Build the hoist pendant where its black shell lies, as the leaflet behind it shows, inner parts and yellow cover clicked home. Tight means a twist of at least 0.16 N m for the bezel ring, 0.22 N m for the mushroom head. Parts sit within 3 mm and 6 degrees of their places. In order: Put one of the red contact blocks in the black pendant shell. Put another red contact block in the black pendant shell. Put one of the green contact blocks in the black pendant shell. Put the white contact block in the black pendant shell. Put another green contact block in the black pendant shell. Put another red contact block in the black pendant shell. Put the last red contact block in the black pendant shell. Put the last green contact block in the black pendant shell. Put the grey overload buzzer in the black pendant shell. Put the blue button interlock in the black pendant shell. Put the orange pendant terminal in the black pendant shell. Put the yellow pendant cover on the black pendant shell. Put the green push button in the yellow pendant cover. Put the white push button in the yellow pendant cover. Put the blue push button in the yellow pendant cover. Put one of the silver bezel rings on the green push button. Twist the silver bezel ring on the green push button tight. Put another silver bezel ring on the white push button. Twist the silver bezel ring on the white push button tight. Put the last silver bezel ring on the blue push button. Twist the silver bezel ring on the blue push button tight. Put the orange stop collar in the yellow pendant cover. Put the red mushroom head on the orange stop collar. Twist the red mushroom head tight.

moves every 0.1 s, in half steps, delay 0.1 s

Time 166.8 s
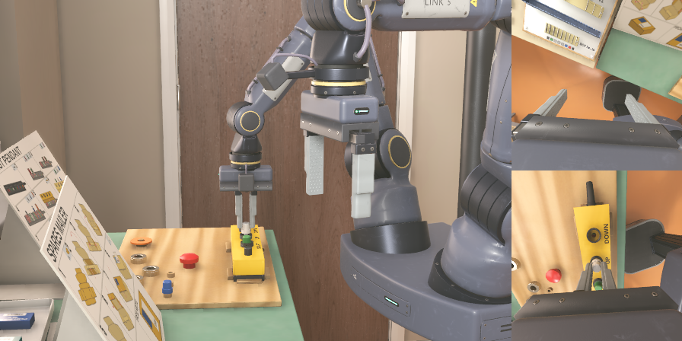C512 R493614631500600500600500505015e541496646 L522559461500600500465500594110e591499500

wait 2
R500502500
R500504500
R500504500
R502504501
hold
R503504499
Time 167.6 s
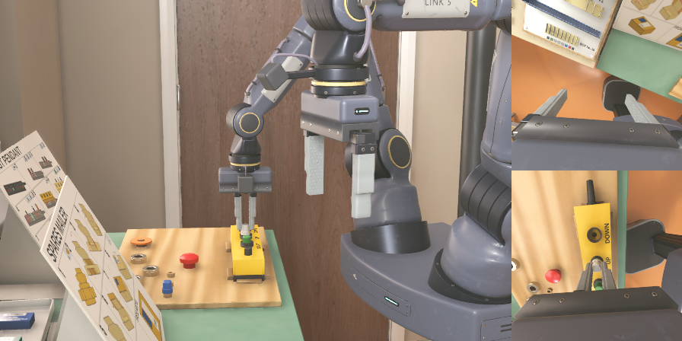C512 R493615631500600500600500505015e540496645 L522559461500600500465500594110e590499500

R502504501
hold
R501500503
R502500501
hold
hold
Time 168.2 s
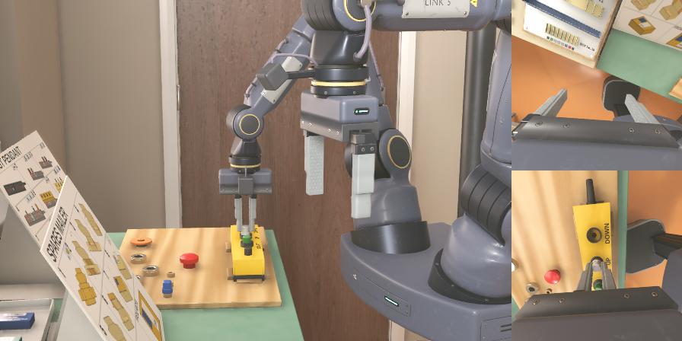C512 R493616631500600500600500505015e540496645 L522559461500600500465500594110e590499500

R502502501
R502506501
R502506501
R502504501500500500510
R502502501500500500509
hold
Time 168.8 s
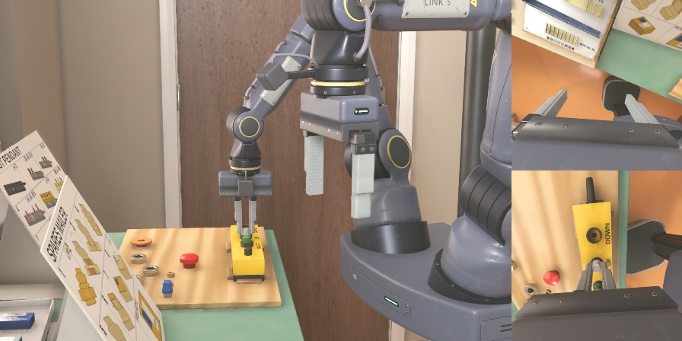C512 R493617631500600500600500505015e538496644 L522559461500600500465500594110e591499500

hold
R502496501
R502488501
R500478500
R495468490
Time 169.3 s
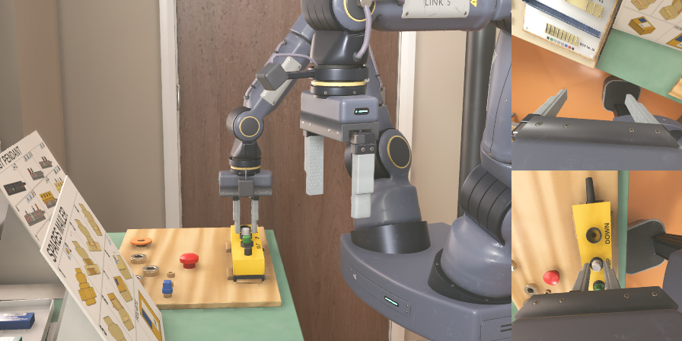C512 R493617631500600500600500505024e539496645 L522559461500600500465500594110e591499500

R485464478
R473474456
R461488437500500500504
R448496420
R441498409
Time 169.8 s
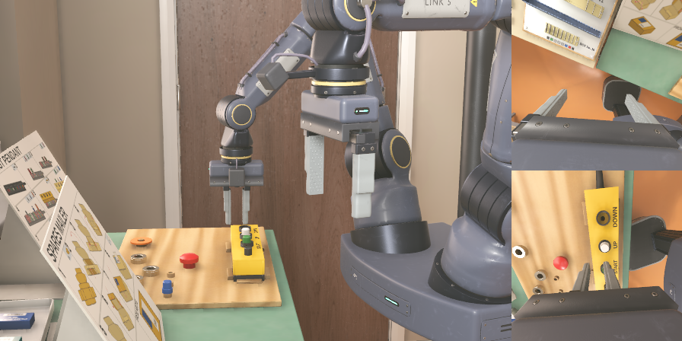C512 R487610622500600500600500505024e538496642 L522559461500600500465500593110e590499500

R435498401
R435500401
R434500398
R435504401
R441514409
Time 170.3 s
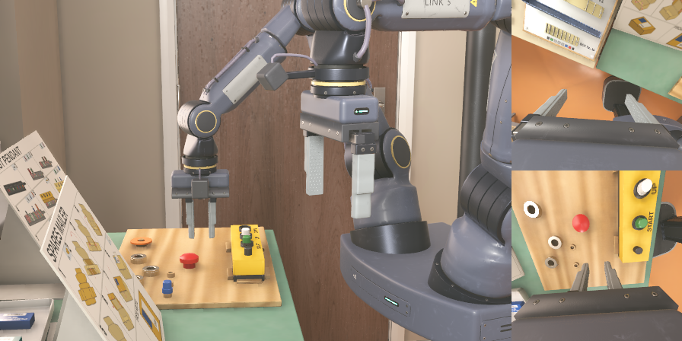C512 R470610596500600500600500505028e524501622 L522559461500600500465500594110e591499500

R450526421
R461536442
R474542461
R486534480
R496520494
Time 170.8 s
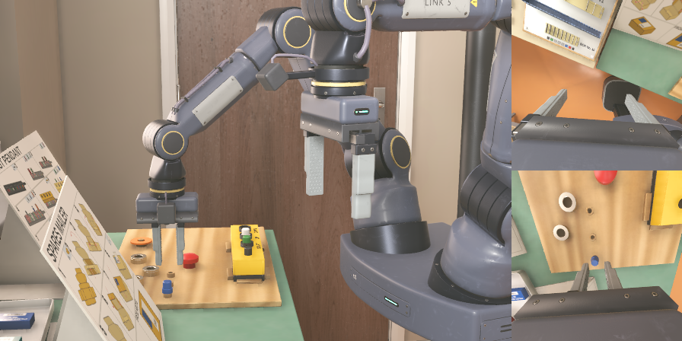C512 R457618577500600500600500505028e513512606 L522559461500600500465500594110e591499500

R499506502
R501502503
hold
hold
hold
R502506501
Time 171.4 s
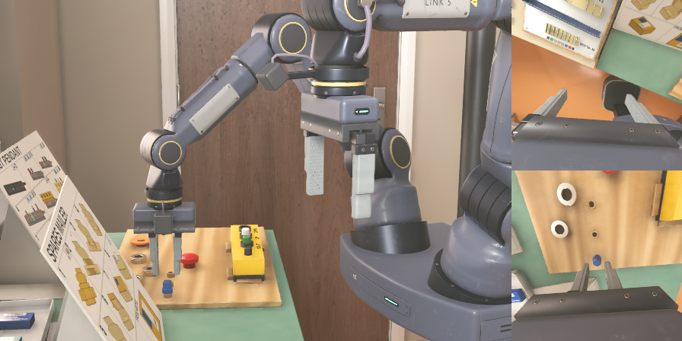C512 R456621576500600500600500505028e511513605 L522559461500600500465500593110e591499500

R502514501
R502520501
R502520501
R502516501
R502512501
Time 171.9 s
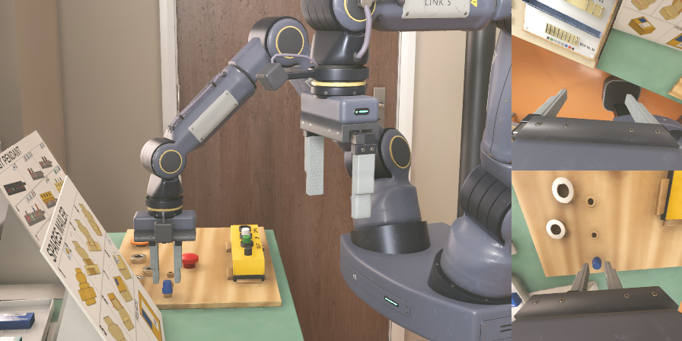C512 R457625576500600500600500505028e510515604 L522559461500600500465500594110e591499500

R502508501
R501504503500500500472
hold
hold
hold
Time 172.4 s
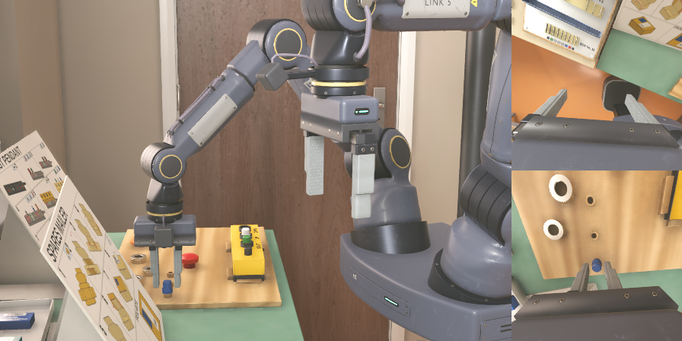C512 R457627576500600500600500505028e509516603 L522559461500600500465500594110e591499500

hold
hold
hold
R502488501
R502472505
R509448518
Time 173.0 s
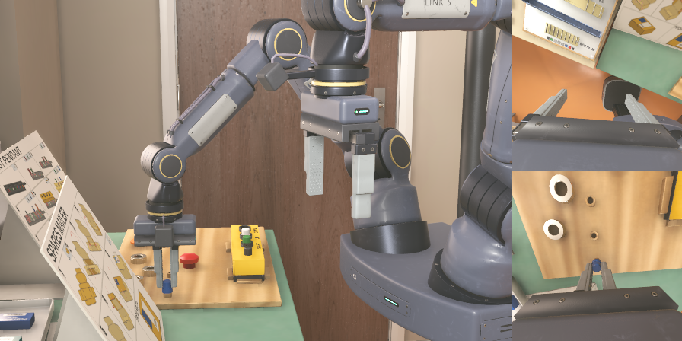C512 R457626576500600500600500505015e509516603 L522559461500600500465500594110e591499500

R518432534e531460543
R532432558
R543446581
R551468601
R557486614
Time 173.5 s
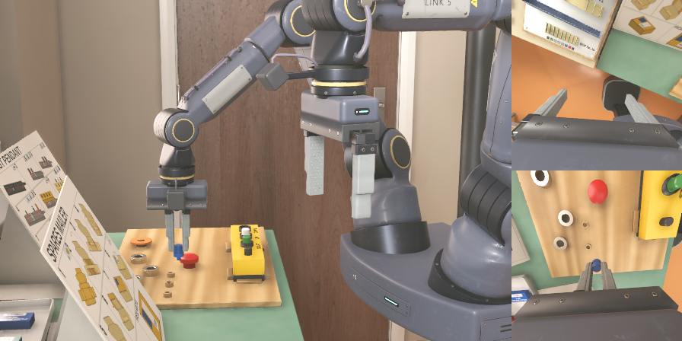C512 R463611587499600499600501505015e519505616 L522559461500600500465500594110e591499500

R560496619
R560498617
R560500617
R560500617
R556500611
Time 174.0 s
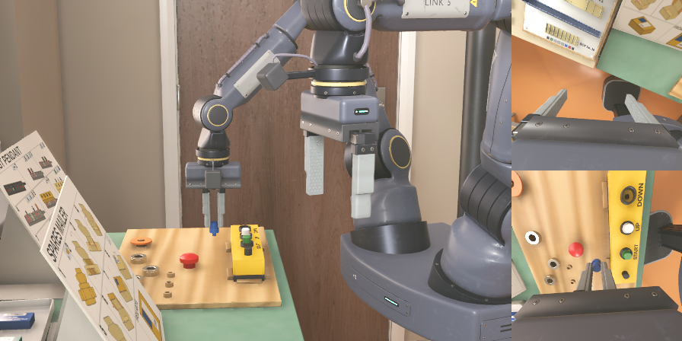C512 R478609618500600499600501505015e533497637 L522559461500600500465500594110e591499500

R552498603
R545498588
R535502563
R520512539
R510520520
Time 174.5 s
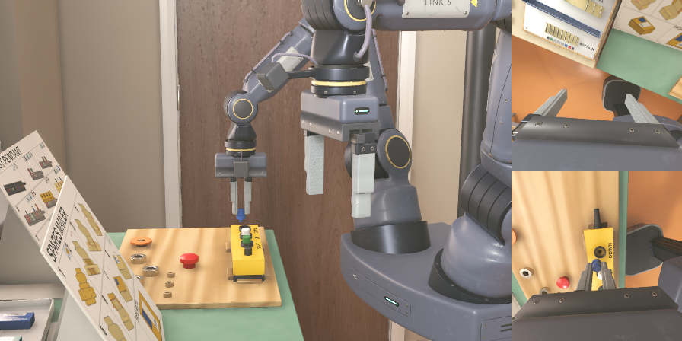C512 R491610643500600499600500505015e546496652 L522559461500600500465500593110e590499500

R504522508
R502518501
R502510501
hold
hold
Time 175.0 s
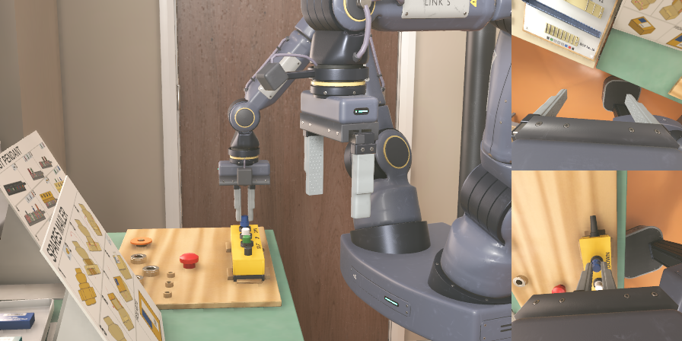C512 R492614645500600500600500505015e543496650 L522559461500600500465500594110e590499500

hold
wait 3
R503502499
R503504499
R501506498
R500504500
